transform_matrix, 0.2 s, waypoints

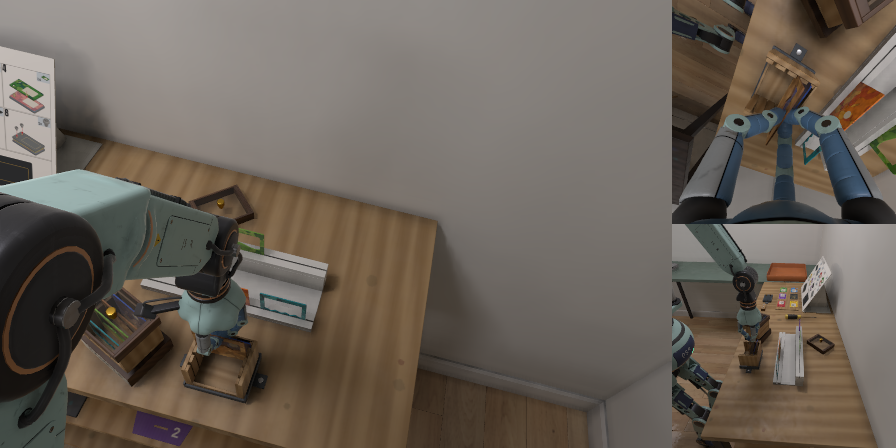R 391 7 930, -4 -1 -100, 100 4 -4, 0, tips 0 -8 146, 5 4 145, -5 4 145. Base. Camera 97 -197 1701, 59 9 -80, 28 -95 10
matrix: -0.038 0.999 -0.037 0.391 0.999 0.038 -0.012 0.007 -0.011 -0.037 -0.999 0.930; gripper: 0.000; thumb: 0.000 -0.008 0.146; index: 0.005 0.004 0.145; middle: -0.005 0.004 0.145
base: 0.000 0.000 0.000

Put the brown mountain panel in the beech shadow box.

matrix: -0.039 0.999 -0.037 0.391 0.999 0.039 -0.011 0.007 -0.010 -0.038 -0.999 0.904; gripper: 0.028; thumb: 0.000 0.016 0.130; index: -0.022 -0.013 0.121; middle: 0.022 -0.013 0.121
